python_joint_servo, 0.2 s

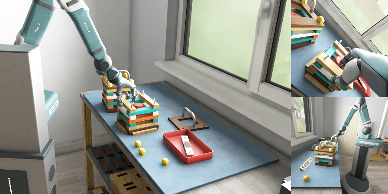R joints 64 17 139 -13 -4, 263 -379 143, -3 -3 -100, 49 -87 1, 24, tips 15 20 124, 15 74 126, 6 44 70. Torso joints 663. Base. Camera -1036 -507 714, 92 3 -38, 4 -100 3
arm.servo_j([1.110, 0.301, 2.420, -0.233, -0.069])
arm.gripper.move(0.024)
arm.move_thumb(0.015, 0.020, 0.124)
arm.move_index(0.015, 0.074, 0.126)
arm.move_middle(0.006, 0.044, 0.070)
torso.move(0.663)
base.move(0.000, 0.000, 0.000)

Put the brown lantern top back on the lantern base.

arm.servo_j([1.109, 0.292, 2.420, -0.224, -0.068])
arm.gripper.move(0.023)
arm.move_index(0.015, 0.073, 0.126)
arm.move_middle(0.006, 0.043, 0.074)
